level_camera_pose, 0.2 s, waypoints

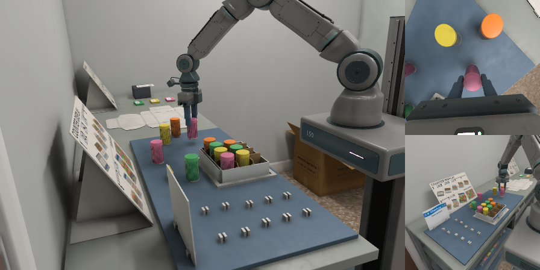R -61 363 1243, 0 100 0, 45 0 89, 40. Camera 467, -2 32 95, 100 5 0
R485591561500600500545500589040

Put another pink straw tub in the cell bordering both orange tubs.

R489578555500600500545500589037
